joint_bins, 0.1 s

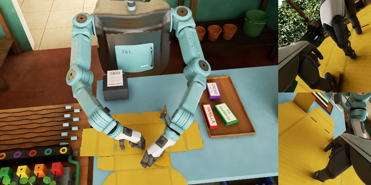R joints 82 6 -48 43 77 -77 -56, 644 -39 877, 2 0 -100, 16 99 0, 44, tips 11 7 124, 15 88 126, 6 43 74. L joints 81 10 -59 45 80 -44 -30, 722 30 875, 19 -21 -96, -63 72 -28, 28, tips 15 -17 107, 16 -77 107, 6 -43 74. Torso joints 226. Base. Camera 1199 -14 1796, -68 2 -73, 7 100 -4

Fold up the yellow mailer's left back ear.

127 129 128 131 128 128 130 145 128 128 128 128 128 128 128 128 128 131 135 129 138 127 122 135 76 128 128 128 128 128 128 128 128 128 128 128 128 128
